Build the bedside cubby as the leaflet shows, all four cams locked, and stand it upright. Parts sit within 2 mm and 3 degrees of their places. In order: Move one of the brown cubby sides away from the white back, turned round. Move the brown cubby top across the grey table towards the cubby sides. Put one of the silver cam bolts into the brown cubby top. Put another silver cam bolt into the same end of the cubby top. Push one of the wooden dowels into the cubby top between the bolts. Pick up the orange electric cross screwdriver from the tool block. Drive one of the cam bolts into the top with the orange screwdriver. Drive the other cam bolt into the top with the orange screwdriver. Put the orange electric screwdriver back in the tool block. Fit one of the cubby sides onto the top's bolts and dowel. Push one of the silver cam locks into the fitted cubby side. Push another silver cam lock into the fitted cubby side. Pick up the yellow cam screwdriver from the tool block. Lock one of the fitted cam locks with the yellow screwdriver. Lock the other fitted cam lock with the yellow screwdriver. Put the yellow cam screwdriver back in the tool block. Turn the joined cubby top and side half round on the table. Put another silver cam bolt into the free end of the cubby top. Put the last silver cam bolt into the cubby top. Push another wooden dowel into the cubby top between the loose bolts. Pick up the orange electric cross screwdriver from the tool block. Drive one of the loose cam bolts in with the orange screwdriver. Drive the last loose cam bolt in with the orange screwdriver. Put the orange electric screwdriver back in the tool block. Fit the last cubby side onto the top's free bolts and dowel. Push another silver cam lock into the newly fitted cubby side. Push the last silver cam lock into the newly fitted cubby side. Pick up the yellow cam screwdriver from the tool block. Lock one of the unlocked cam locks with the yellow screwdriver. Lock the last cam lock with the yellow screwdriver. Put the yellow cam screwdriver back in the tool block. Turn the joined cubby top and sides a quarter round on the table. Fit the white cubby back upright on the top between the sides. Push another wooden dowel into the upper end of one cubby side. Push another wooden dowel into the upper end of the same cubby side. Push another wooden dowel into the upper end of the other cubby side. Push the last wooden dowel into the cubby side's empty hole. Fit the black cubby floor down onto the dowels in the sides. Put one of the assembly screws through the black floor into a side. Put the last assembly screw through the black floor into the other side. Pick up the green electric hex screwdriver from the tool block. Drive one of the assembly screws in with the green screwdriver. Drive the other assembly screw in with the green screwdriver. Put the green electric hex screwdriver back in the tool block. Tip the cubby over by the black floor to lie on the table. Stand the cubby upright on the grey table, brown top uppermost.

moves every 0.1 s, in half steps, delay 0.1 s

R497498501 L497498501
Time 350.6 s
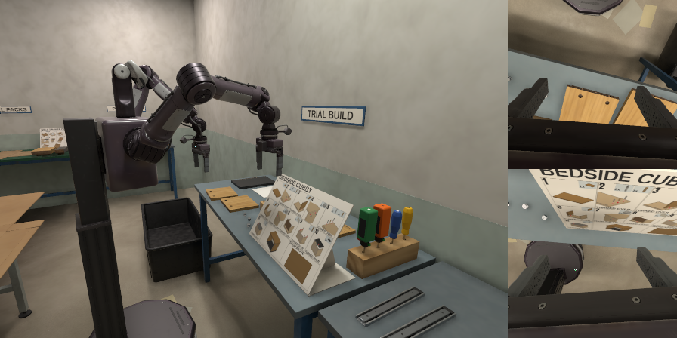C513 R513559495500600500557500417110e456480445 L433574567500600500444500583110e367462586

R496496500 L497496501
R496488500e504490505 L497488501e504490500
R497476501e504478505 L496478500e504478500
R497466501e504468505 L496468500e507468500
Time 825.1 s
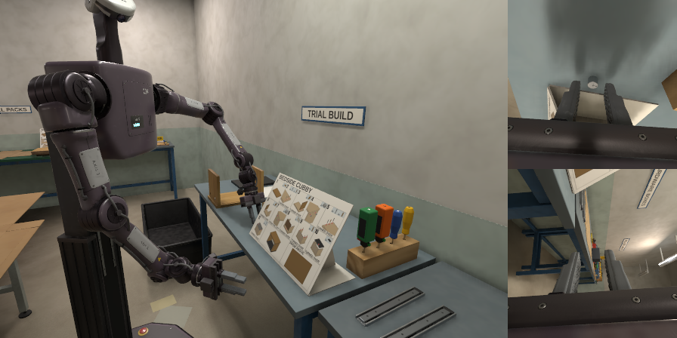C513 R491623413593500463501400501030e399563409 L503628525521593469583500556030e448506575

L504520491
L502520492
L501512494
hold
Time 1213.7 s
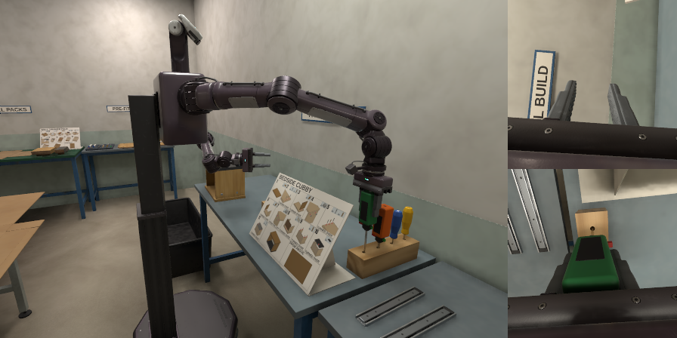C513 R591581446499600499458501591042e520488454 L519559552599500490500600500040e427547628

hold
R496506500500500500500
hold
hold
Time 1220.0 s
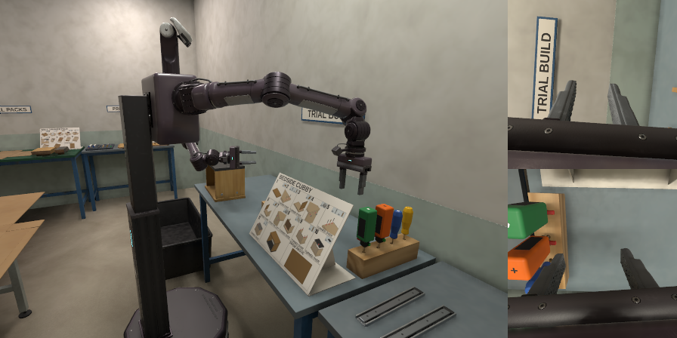C513 R585571481499600499446500584070e512482474 L498559575600500504500600500040e396546638

B480525537
B490513520
hold
hold
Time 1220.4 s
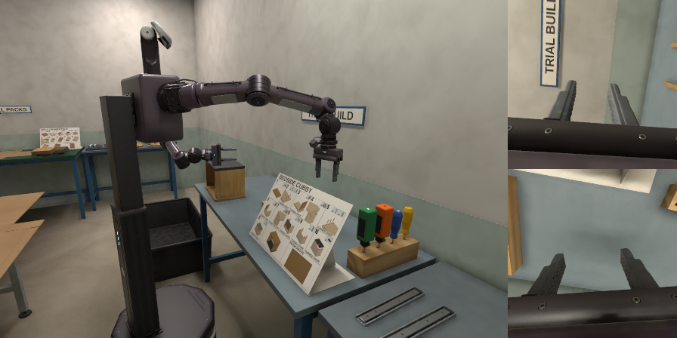C513 R573571509500600498437501577070e504484496 L476559592599500516500600500040e370547641

hold
hold
hold
hold
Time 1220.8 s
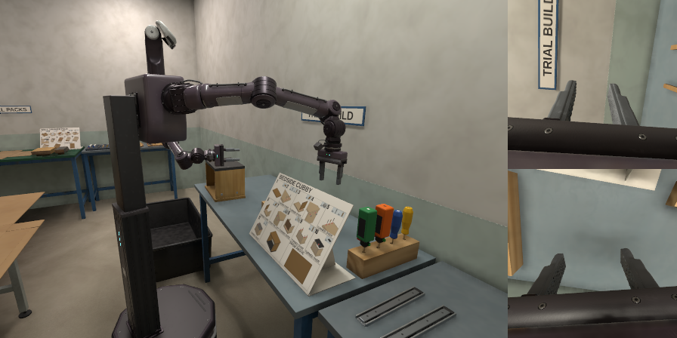C513 R577573507498600499437500578070e505483494 L480560591599500516500600500040e371547641

hold
hold
hold
R496498501500502500500 L495498503500500500504
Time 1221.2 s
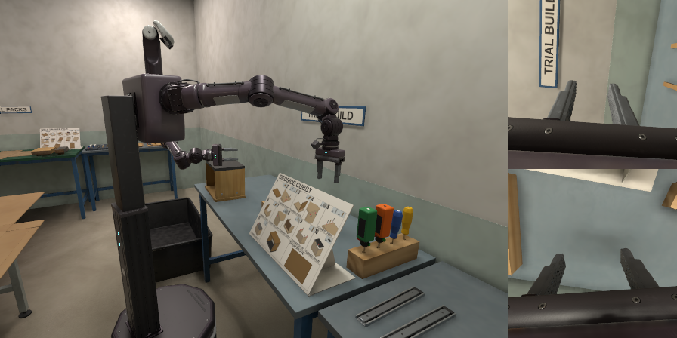C513 R575572508499600499437500577070e504483495 L478559591599500516500600500040e370547641

R482492508500508500500 L478498515500498500500
R469484517500516500500 L460498530
R457478527500526498500 L441498548500496500500
R447476535500534498500 L428498561500494498500e423478529
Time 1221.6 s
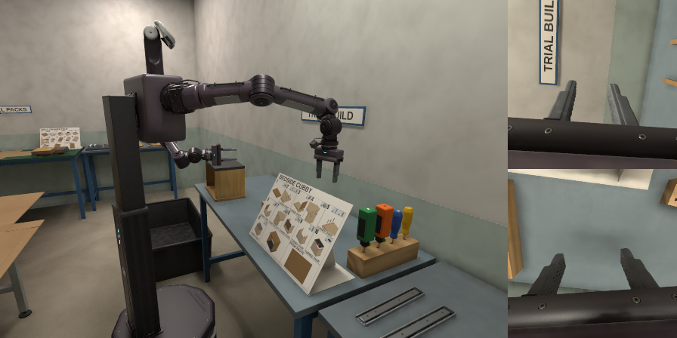C513 R573571509499600499442500581070e504482491 L475559594599501517499600500040e367545643

R444476538500536500500 L423498566500494498500
R446476537500538500500 L422498568500494500500
R448478537500538500500 L424500568500494500500
R446478537500536500500e494490484 L427500567500492498500e438448526
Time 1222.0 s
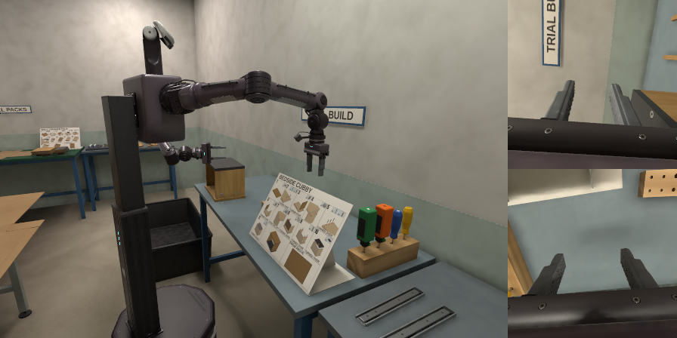C513 R561565518500600499469501595070e500480480 L457559610598501521499600500044e345535652

R446476537500536500500e493484488 L425500566500492498500e441442523
R446476537500538500500e496486493 L422502568500494500500e438438518
R446476537500538500500e497486497 L423510566498492500500
R446476537500538500500e496486499 L427522565500492498500e445458497
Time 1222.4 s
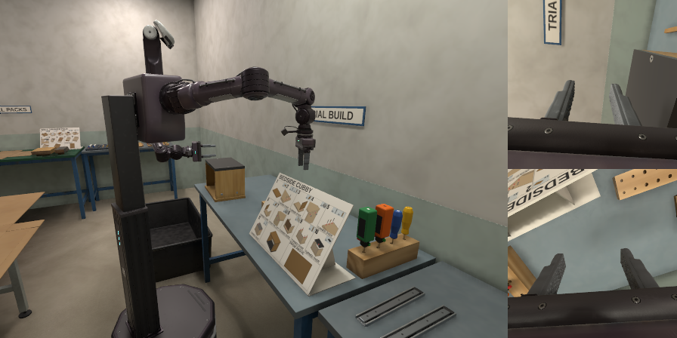C513 R551561526500600499493501600070e498478477 L442560623597500526499600500044e334525655

R446478537502538500500e498486501 L435542557500492500500e454480487
R446478537502538500500e499482504 L445562549500492500500e468504480
R448476537500538500500e500484508 L461578536500492500500e482532471
R448476537500536500500e502488511 L474586523500492500500e490552463
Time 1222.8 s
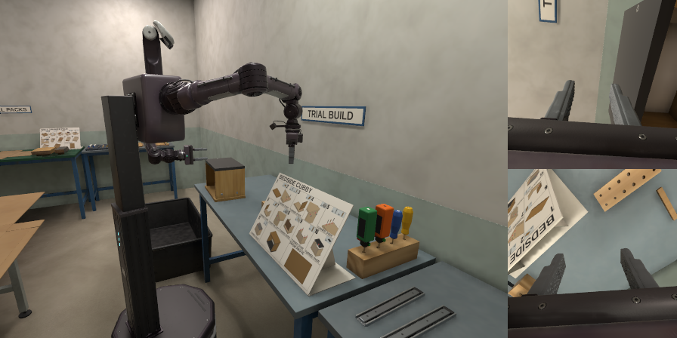C513 R539556534500600500522500597070e497474475 L428569636595500531500600500044e324520653

R448478537500536500500e502486511 L485574511500492500500e497552462
R448476537500538500500e503482515 L493552503e499540469
R448476537500538500500e502478517 L498528500
R446478537502538500500e502480517
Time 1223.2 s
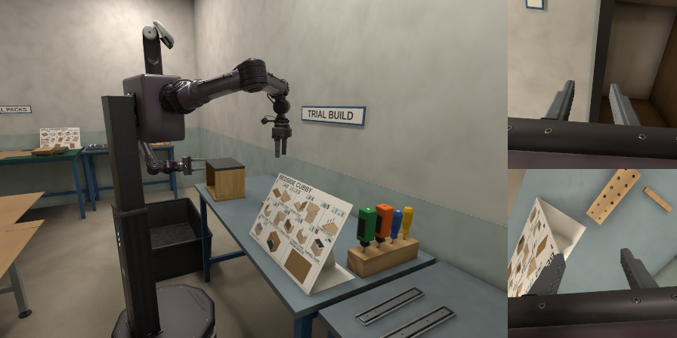C513 R528551542500600500549500587070e497471477 L425584640593500536500600500044e322530646

R446478537502538500500e499470520
R448478535500536500500e498464526
R459480527500528500500e498468526
R471486518500520502500e500478518
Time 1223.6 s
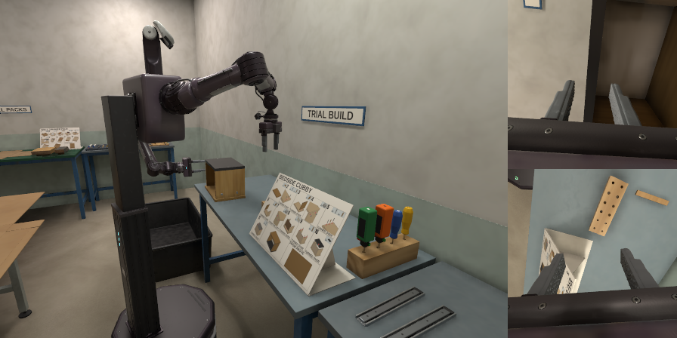C513 R517547551501600500571500570070e497465481 L425586640593500536500600500044e323531645

R486492509500512500500
hold
R499500498
hold
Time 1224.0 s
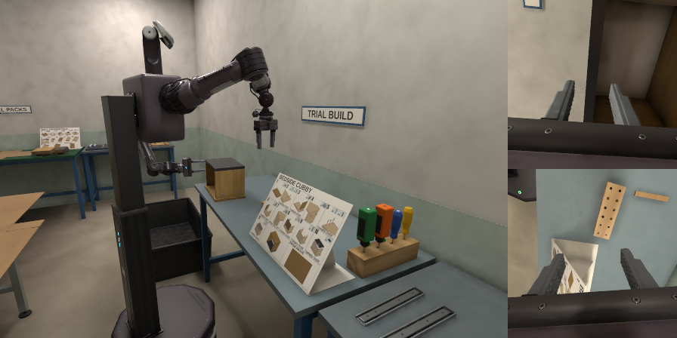C513 R513545553501600499578500563070e497462483 L425586640593500536500600500044e323530645

hold
hold
L496500501
R500500498
hold
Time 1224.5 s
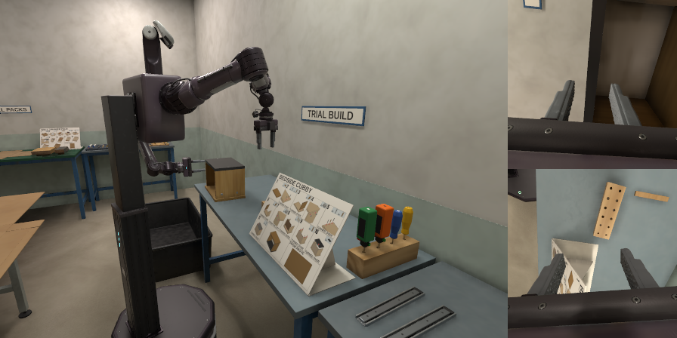C513 R513545553501600499578500563070e497462483 L425586640593500536500600500044e323530645

hold
hold
L508498502500498500500
L519498505
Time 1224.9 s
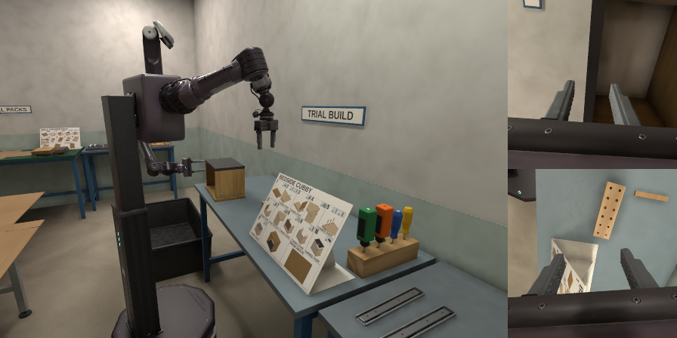C513 R514545553501600499578500563070e497462483 L425586640593500536500600500044e322530645

L535498508
L544498515
L547498517
L547498517
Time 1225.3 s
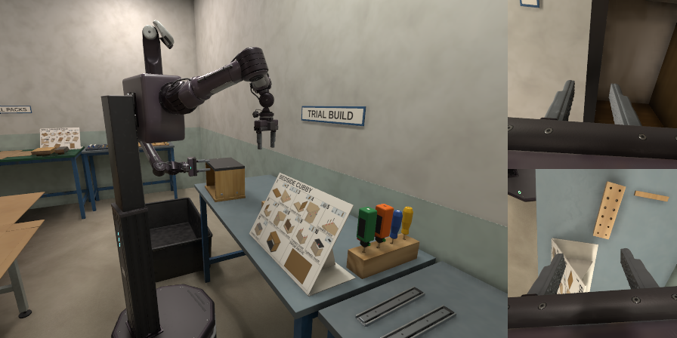C513 R514545553501600500578500563070e497462483 L433586643593500537500600500044e325532645

L545498517
L545498517
L545500517
L545498517
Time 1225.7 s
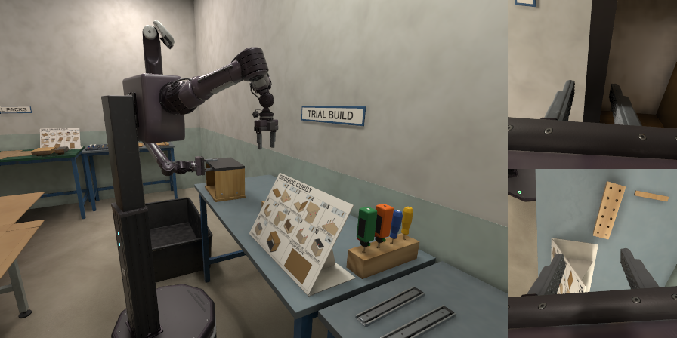C513 R514545553501600499578500563070e497462483 L444586647593500537500600500044e330535646

L534498512
L520498509
hold
L500498500
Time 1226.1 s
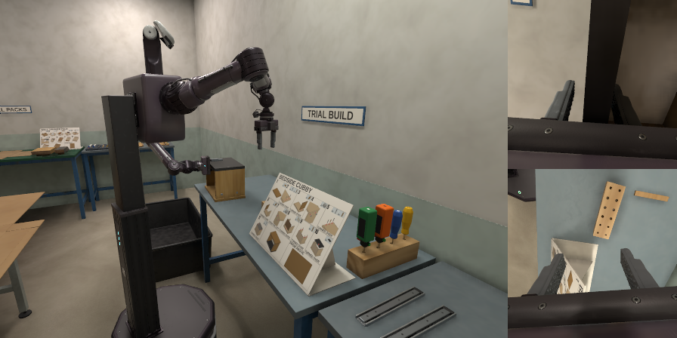C513 R514545553501600499578500563070e497462483 L451586649593500536500600500044e334537646

L496500499500500500460
R498498500 L498500500500500500460
L498498500500500500460
hold
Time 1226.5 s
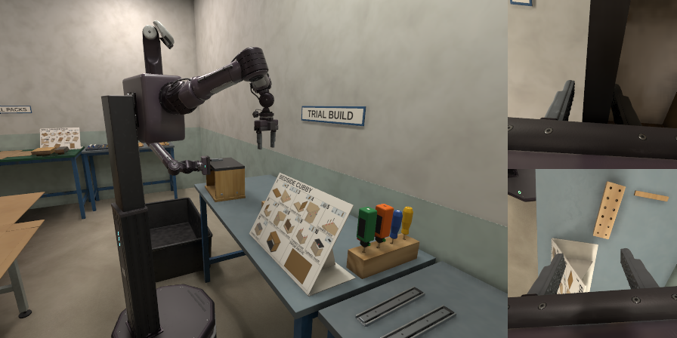C513 R514545553501600500578500563070e497462483 L451586649593500536500600500040e334538646

L498498500500500498468
hold
L498500500500500500500
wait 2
L499484498e502492511
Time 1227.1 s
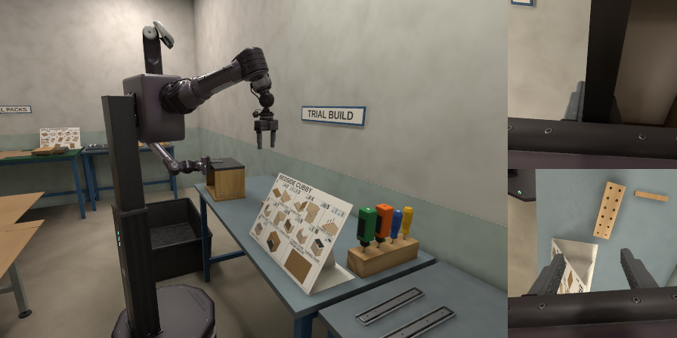C513 R514545553501600500578500563070e497462483 L451586649593500536500600500016e334538646

L499470498e499484514
L498456500e492478515
R495496495502500500500 L498448500e493482513
L500448498
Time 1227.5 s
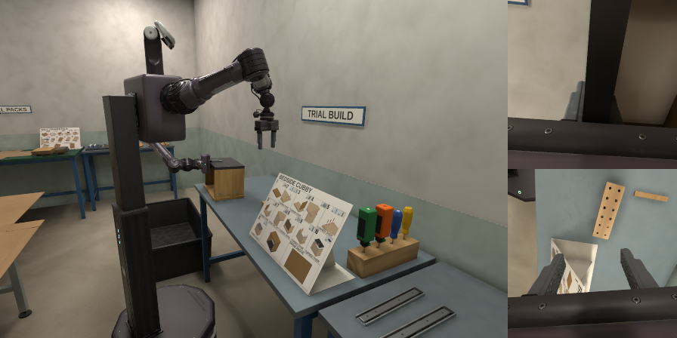C513 R514545554500600499578500563070e497462483 L451584649593505536495600498016e333534648

hold
hold
L500490500
hold
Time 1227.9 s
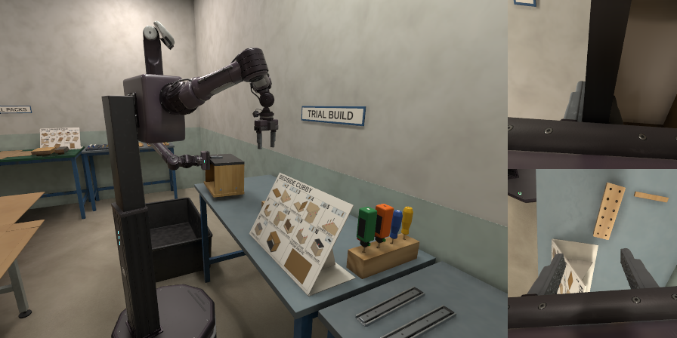C513 R514545553500600500578500563070e496463482 L451579649593503536498600499016e332533649

hold
hold
hold
hold
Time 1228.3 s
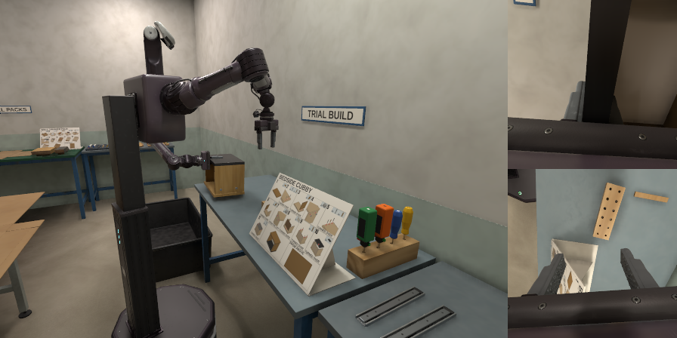C513 R514545553500600500578500563070e496463482 L451579650593503536498600499016e332533649

hold
L499482498504504499500
L499470496507508504500
L499458496510512511500
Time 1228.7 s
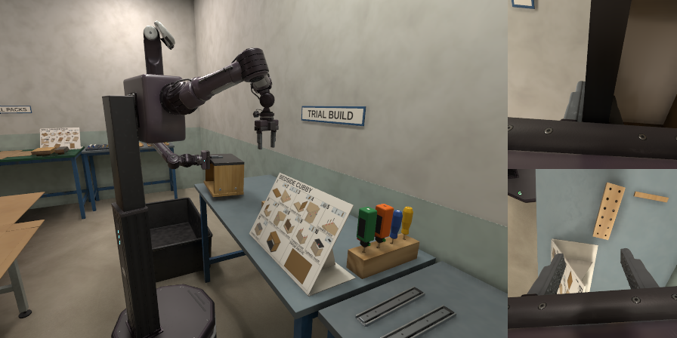C513 R514545553500600500578500563070e496463482 L451578649594505534495600500016e331531650

L499450496511514513500
L501448494511516513500
L504450491511516513500
L507454489513516515500
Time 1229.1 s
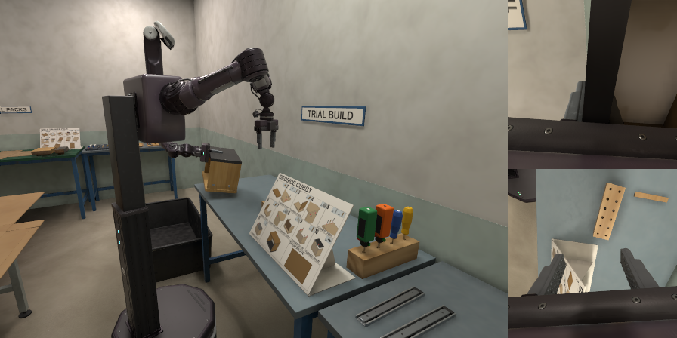C513 R514545553500600500578500563070e496463482 L451570649596518523480598507016e326518655

L509456490513516515500
L511460488513516515500
L514464485513516515500
L518470484513516515500
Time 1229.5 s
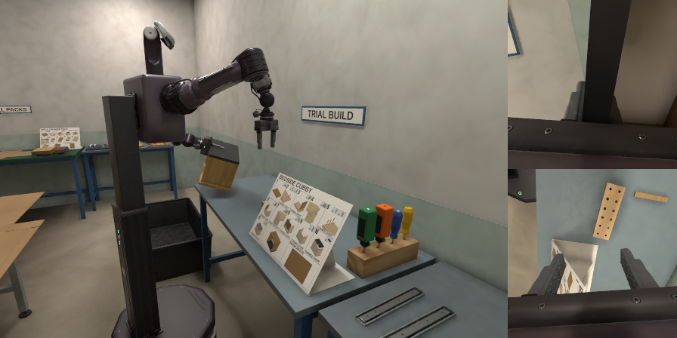C513 R514545553500600500578500563070e496463482 L454563646593534510464592518016e323506658

L520472484515516516500
L523476483514516518500
L527480482514516518500
L531484481514516518500
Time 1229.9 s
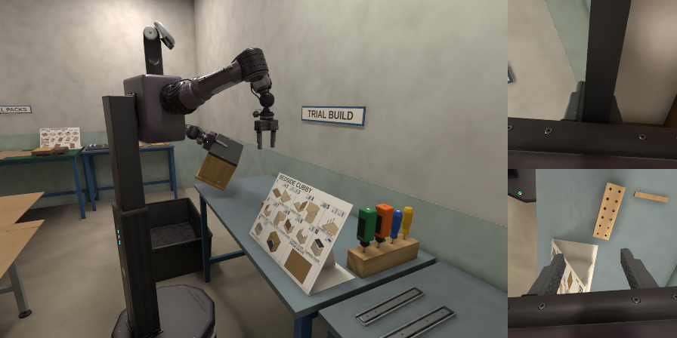C513 R514545553500600500578500563070e496463482 L459561643588547502454584528016e325505660

L531488481514516518500e553514519
L529492480514516518500
L529494482514516520500
L526498484516514520500
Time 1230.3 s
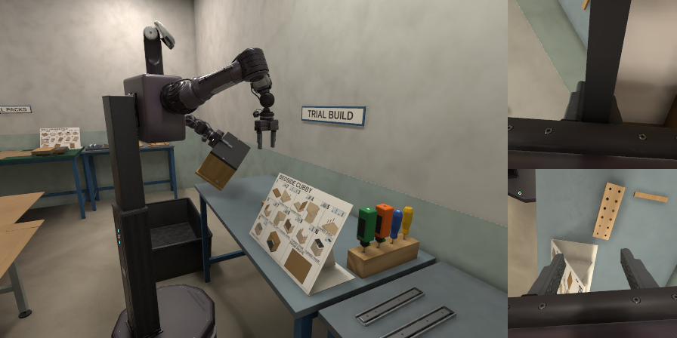C513 R514545553500600500578500563070e496463482 L466561639580560494447575540016e336508663

L523502483516516520500
L516508483516516520500
L511512488517514523500
L508516492519514523500
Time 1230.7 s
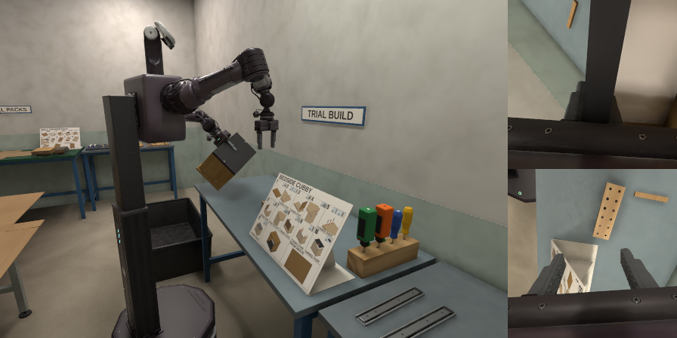C513 R514545553500600500578500563070e496463482 L472565635568572489442563553016e350511666

L506518491519516525500
L502522492517516525500
R497498497 L499526496517516525500
L494530499519516525500e565494495
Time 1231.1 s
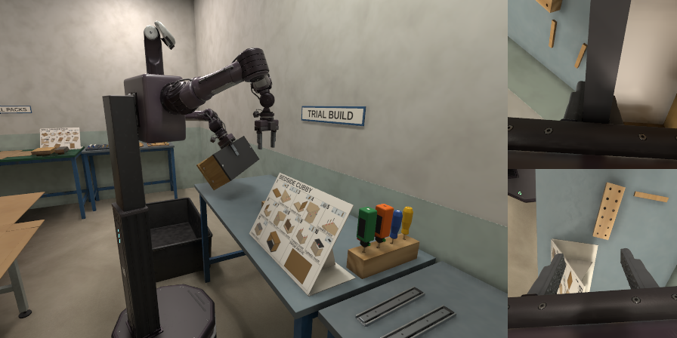C513 R514545553500600500578500563070e496463482 L474572633554583487441548565016e364512666

L490530500519514525500e563492492
L488534499518514527500e566492489
L487534501518514527500e565494487
L489534502518516527500e566494483
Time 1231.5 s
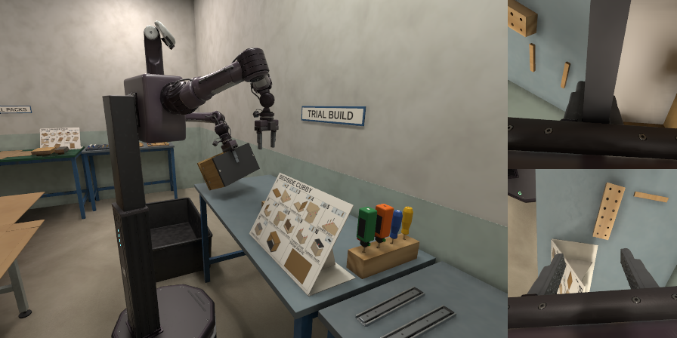C513 R514545553500600500578500563070e496463482 L474582633537592487444533575016e375512664

L489534504520516527500e569492479
L487534501520516527500e570492475
L487534503520514527500e566494473
L487532501520514527500e571490468
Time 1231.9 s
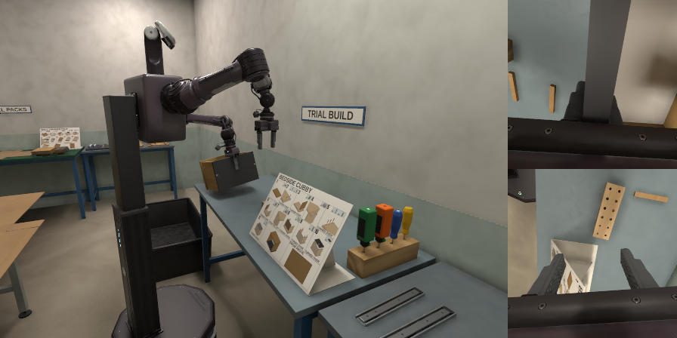C513 R514545553500600500578500563070e496463482 L472592633520598490450519585016e387513660

L489530502521514525500e572482466
L491522504520512521500e563480468
L492510506519508517500e550484471
L491498504516504512500e534486479
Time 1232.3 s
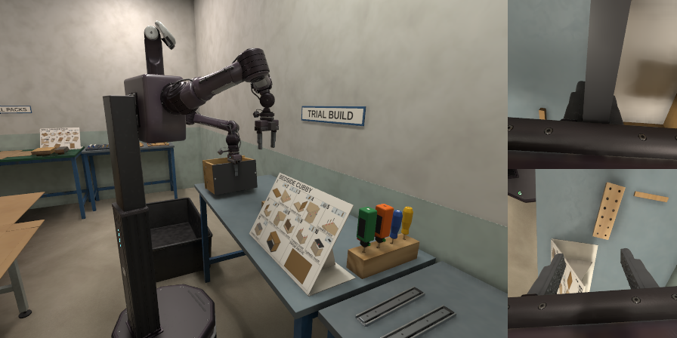C513 R514545553500600500578500563070e496463482 L472601633505600494458508590016e398512655

Le526486486
hold
hold
L496486501515500506500
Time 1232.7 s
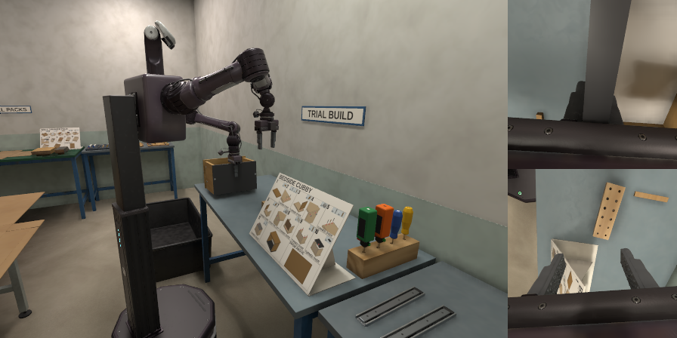C513 R514545553500600500578500563070e496463482 L471602634503600495459506591016e400511654

hold
L494494501517502508500
L491506504520502511500
L493510504522500511500
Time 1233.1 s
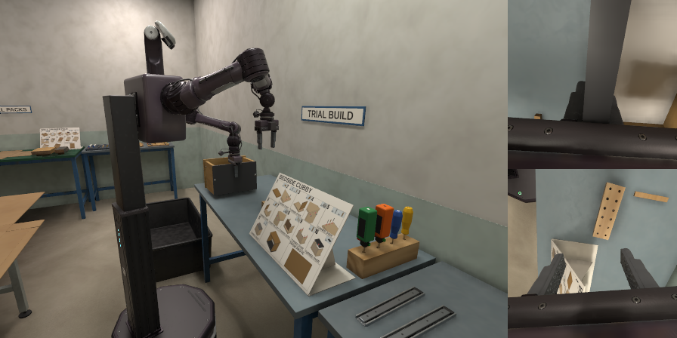C513 R514545553500600500578500563070e496463482 L471603634501600498459502591016e401511653

L493508504520500509500
L493504503
L493498503511500505500
L495494503509500504500
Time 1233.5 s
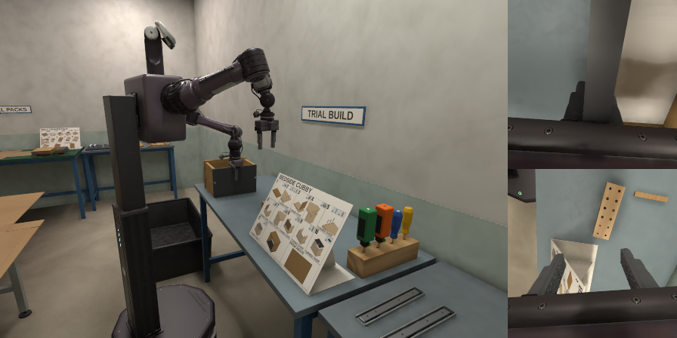C513 R514545553500600500578500563070e496463482 L471608634499600502460497591016e404513650

L495492503509500504500
L496490501510500502500
L496488499510500502500
L494488499509500504500
